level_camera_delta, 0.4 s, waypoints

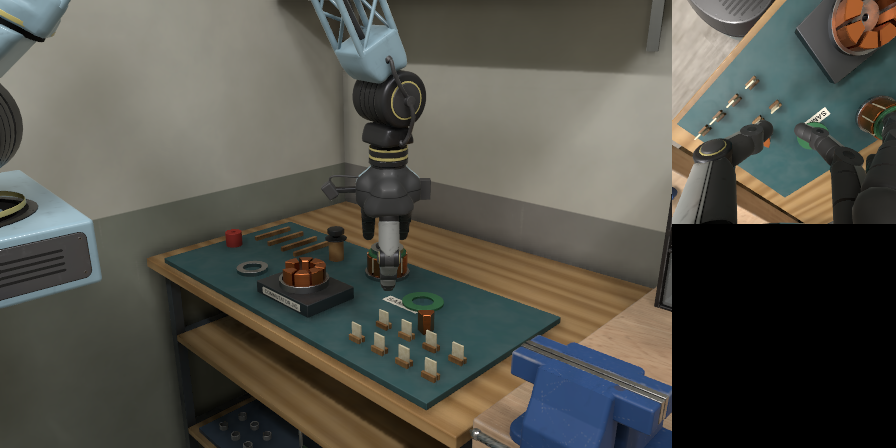R 74 386 913, 0 100 4, 5 -4 100, 28, tips 0 -27 176, 30 124 157, 0 25 178, -30 124 157. Camera 497, -1 32 95, 100 3 0

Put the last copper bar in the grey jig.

R558528466500501500499t500499500i500500500m500500500r500500500
